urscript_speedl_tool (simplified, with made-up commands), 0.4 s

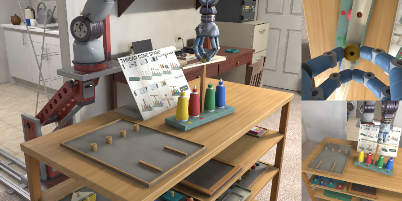R 239 286 1432, 0 100 0, -81 0 59, 18, tips 18 -16 146, 18 18 146, -18 5 141, -18 -5 141. Base. Camera 564, 0 32 95, 100 0 0

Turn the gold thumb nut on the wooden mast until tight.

speedl(in_tool([0.001, -0.007, -0.002, 0.00, 0.00, 0.49]), a=5)
rq_move(248)
set_thumb([0.000, 0.003, -0.003])
set_index([0.000, -0.004, -0.003])
set_middle([0.000, 0.000, 0.000])
set_ring([0.000, 0.000, 0.000])
set_base([0.000, 0.000, 0.000])
